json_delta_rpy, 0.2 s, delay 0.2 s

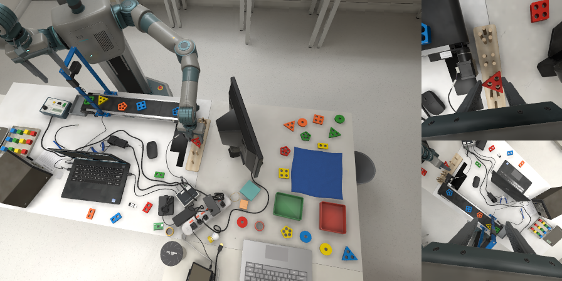R 528 -109 545, 0 0 -100, 0 -100 0, 80. L 786 315 77, 2 0 -100, 55 83 1, 57. Base. Camera 1360 297 1265, -41 7 -91, 35 93 -9

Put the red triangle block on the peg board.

{"left": {"position": {"x": -0.3, "y": -0.9, "z": -5.5}, "grip": 0.37}}
